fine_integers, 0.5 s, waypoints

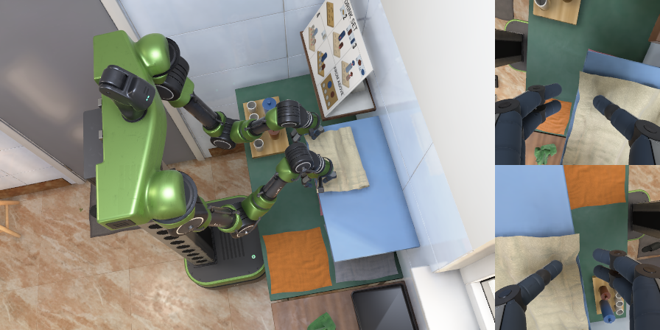R 498 -96 390, -4 0 -100, -100 7 4, 37, tips 0 -27 145, 12 27 146, -12 27 146. L 497 75 389, -4 0 -100, 99 11 -4, 38, tips 0 28 145, 12 -27 146, -12 -27 146. Base. Camera 350 -612 1825, -6 40 -91, 98 -16 -13
49794,-9645,39038,21165,-22818,-468,3711,0,-2735,14490,1152,2685,14591,-1152,2689,14601,49729,7544,38922,-20747,-23212,443,3810,0,2790,14500,1152,-2743,14599,-1152,-2717,14610,0,0,0

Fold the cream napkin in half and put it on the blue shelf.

57959,-10412,39538,21923,-23630,1558,3446,0,-2584,14524,1152,2563,14617,-1152,2567,14627,58132,7091,39455,-21792,-23766,-1599,3169,0,2472,14539,1152,-2397,14606,-1151,-2386,14626,0,66,2
